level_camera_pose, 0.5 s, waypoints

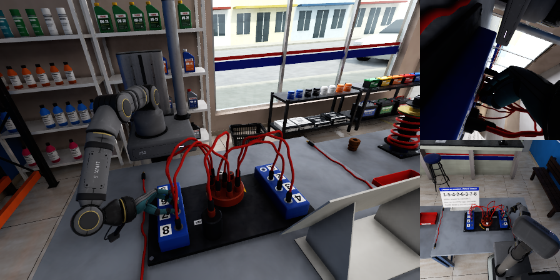R -129 448 418, 89 46 0, 10 -18 98, 9, tips 9 27 104, 17 47 104, 3 50 105. Base. Camera 531, -2 48 88, 100 5 0
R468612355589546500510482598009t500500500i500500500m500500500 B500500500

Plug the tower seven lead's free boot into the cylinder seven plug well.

R468615355589546500510481598000t507526488i500487494m501490496
